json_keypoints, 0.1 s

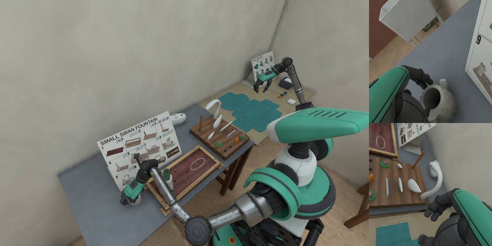R 459 -398 274, -1 0 -100, 65 76 -1, 31, tips 15 23 125, 23 69 125, 6 70 125, -10 40 66, -21 39 60. L 536 562 4, 0 -1 -100, -7 -100 1, 76, tips 15 -1 125, 23 -92 126, 6 -92 125, -10 -40 66, -22 -39 60. Base. Camera 83 686 889, 52 -53 -67, -68 -73 4
{"right": {"points": [459.5, -397.9, 393.9, 442.0, -417.9, 274.1, 475.3, -378.6, 273.7], "thumb": [15.2, 23.3, 124.8], "index": [23.4, 69.5, 125.5], "middle": [6.4, 70.1, 125.2], "ring": [-10.0, 39.9, 66.1], "little": [-21.5, 38.9, 59.7]}, "left": {"points": [535.5, 562.8, 123.7, 532.3, 514.5, 4.0, 539.2, 609.8, 3.5], "thumb": [14.9, -1.5, 124.5], "index": [23.3, -92.3, 125.7], "middle": [6.5, -91.8, 125.4], "ring": [-9.8, -39.9, 66.3], "little": [-21.6, -39.2, 59.8]}, "base": [0.0, 0.0, 0.000]}

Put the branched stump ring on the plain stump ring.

{"right": {"points": [460.0, -398.0, 393.9, 442.6, -417.9, 274.1, 475.8, -378.8, 273.8], "thumb": [15.3, 23.4, 124.8], "index": [23.4, 69.4, 125.5], "middle": [6.4, 70.0, 125.2], "ring": [-10.0, 39.9, 66.3], "little": [-21.2, 38.9, 59.8]}, "left": {"points": [536.1, 562.2, 123.5, 532.8, 514.2, 3.6, 539.6, 609.8, 3.4], "thumb": [15.0, -1.8, 124.4], "index": [23.3, -92.1, 125.8], "middle": [6.5, -91.9, 125.4], "ring": [-10.6, -39.9, 65.8], "little": [-21.4, -39.2, 59.9]}, "base": [0.0, -0.2, 0.000]}
